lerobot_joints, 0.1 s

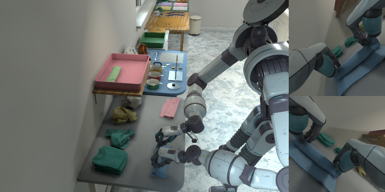R joints 52 14 -90 105 -26 -87 82, 536 183 802, 45 -2 -89, 88 15 45, 0, tips 21 48 154, 30 65 156, 6 65 155. L joints -3 59 -21 118 -19 -28 67, 537 345 799, 45 0 -89, -87 20 -44, 0, tips 21 -45 154, 30 -66 155, 5 -64 155. Torso joints 535. Base. Camera 456 1285 1892, 13 -82 -56, -99 -15 -1
{"right_j1.pos": 52.3, "right_j2.pos": 14.1, "right_j3.pos": -90.4, "right_j4.pos": 105.2, "right_j5.pos": -25.9, "right_j6.pos": -86.8, "right_j7.pos": 82.3, "right_grip.pos": 0, "right_thumb_x.pos": 21.1, "right_thumb_y.pos": 48.0, "right_thumb_z.pos": 154.0, "right_index_x.pos": 29.8, "right_index_y.pos": 65.4, "right_index_z.pos": 155.8, "right_middle_x.pos": 6.0, "right_middle_y.pos": 64.8, "right_middle_z.pos": 155.0, "left_j1.pos": -2.8, "left_j2.pos": 59.2, "left_j3.pos": -20.8, "left_j4.pos": 118.1, "left_j5.pos": -19.0, "left_j6.pos": -28.2, "left_j7.pos": 67.2, "left_grip.pos": 0, "left_thumb_x.pos": 21.0, "left_thumb_y.pos": -44.8, "left_thumb_z.pos": 154.0, "left_index_x.pos": 30.3, "left_index_y.pos": -66.3, "left_index_z.pos": 155.0, "left_middle_x.pos": 5.3, "left_middle_y.pos": -64.5, "left_middle_z.pos": 154.6, "t1.pos": 534.7, "forward.pos": 0.0, "left.pos": 0.0, "turn_left.pos": 0.0}

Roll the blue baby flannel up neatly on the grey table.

{"right_j1.pos": 51.4, "right_j2.pos": 13.9, "right_j3.pos": -93.2, "right_j4.pos": 104.9, "right_j5.pos": -32.0, "right_j6.pos": -88.2, "right_j7.pos": 84.3, "right_grip.pos": 0, "right_thumb_x.pos": 22.3, "right_thumb_y.pos": 59.6, "right_thumb_z.pos": 150.2, "right_index_x.pos": 29.1, "right_index_y.pos": 55.6, "right_index_z.pos": 152.7, "right_middle_x.pos": 6.3, "right_middle_y.pos": 61.5, "right_middle_z.pos": 153.3, "left_j1.pos": -9.6, "left_j2.pos": 53.3, "left_j3.pos": -14.1, "left_j4.pos": 117.9, "left_j5.pos": -29.3, "left_j6.pos": -23.7, "left_j7.pos": 69.3, "left_grip.pos": 0, "left_thumb_x.pos": 22.1, "left_thumb_y.pos": -56.8, "left_thumb_z.pos": 150.5, "left_index_x.pos": 29.5, "left_index_y.pos": -59.2, "left_index_z.pos": 152.4, "left_middle_x.pos": 5.7, "left_middle_y.pos": -61.2, "left_middle_z.pos": 153.0, "t1.pos": 535.2, "forward.pos": 0.1, "left.pos": 0.0, "turn_left.pos": 0.0}
